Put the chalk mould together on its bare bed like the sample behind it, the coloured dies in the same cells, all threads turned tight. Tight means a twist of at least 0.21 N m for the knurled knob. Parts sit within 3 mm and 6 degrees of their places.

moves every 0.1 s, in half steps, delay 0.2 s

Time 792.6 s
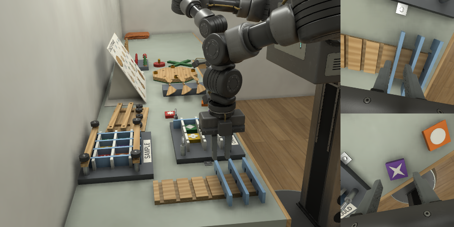C523 R538622566500600500533500594057e511527613 L528617444500600500600500510024e568519407

R500552500500496500500
R500548500
R500540500
R500526500
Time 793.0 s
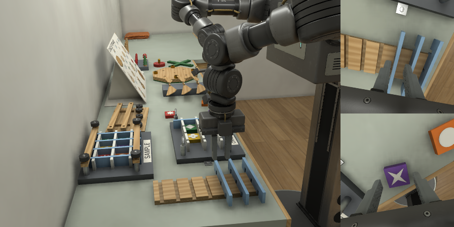C523 R538632566500600500531500595057e510535612 L528617444500600500600500510024e568519407

hold
hold
R500500500500500500476
hold
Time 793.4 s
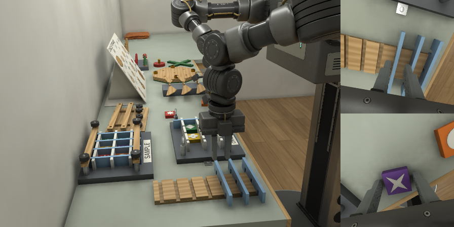C523 R538636566500600500531500595057e510538612 L528617444500600500600500510024e568519407

hold
hold
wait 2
R500474500
R500444500
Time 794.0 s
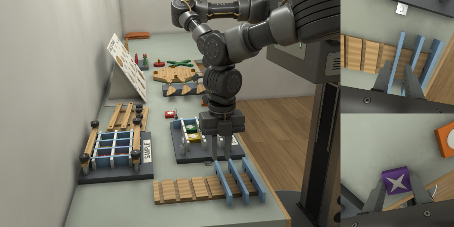C523 R538636566500600500531500595043e510538612 L528617444500600500600500510024e568519407

R500408496
R497390483500498500500e513396495
R492402445500490500500e514408462
R484430405500482500500e514436427
